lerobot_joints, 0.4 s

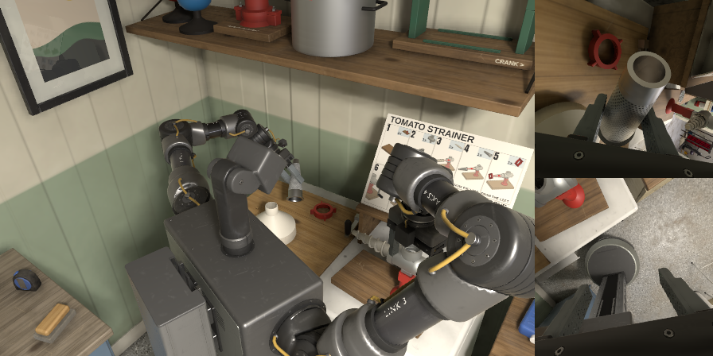R joints 159 31 -114 127 -64 54 -173, 342 -201 390, 0 0 -100, 0 -100 0, 85. L joints 106 79 -109 96 -51 32 -46, 514 448 161, 32 -62 -71, 14 -71 69, 43. Torso joints 729. Base. Camera -235 -622 1076, 42 71 -56, 84 -54 -6
{"right_j1.pos": 159.1, "right_j2.pos": 30.7, "right_j3.pos": -113.8, "right_j4.pos": 127.4, "right_j5.pos": -63.7, "right_j6.pos": 54.4, "right_j7.pos": -173.0, "right_grip.pos": 77, "left_j1.pos": 106.1, "left_j2.pos": 78.6, "left_j3.pos": -108.7, "left_j4.pos": 96.1, "left_j5.pos": -51.3, "left_j6.pos": 32.5, "left_j7.pos": -45.8, "left_grip.pos": 39, "t1.pos": 729.0, "forward.pos": 0.0, "left.pos": 0.0, "turn_left.pos": 0.0}

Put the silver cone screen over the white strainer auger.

{"right_j1.pos": 158.9, "right_j2.pos": 30.8, "right_j3.pos": -113.7, "right_j4.pos": 127.7, "right_j5.pos": -63.5, "right_j6.pos": 54.2, "right_j7.pos": -172.7, "right_grip.pos": 77, "left_j1.pos": 106.9, "left_j2.pos": 75.2, "left_j3.pos": -108.5, "left_j4.pos": 100.5, "left_j5.pos": -50.3, "left_j6.pos": 29.6, "left_j7.pos": -22.1, "left_grip.pos": 30, "t1.pos": 730.6, "forward.pos": 0.0, "left.pos": 0.0, "turn_left.pos": 0.0}
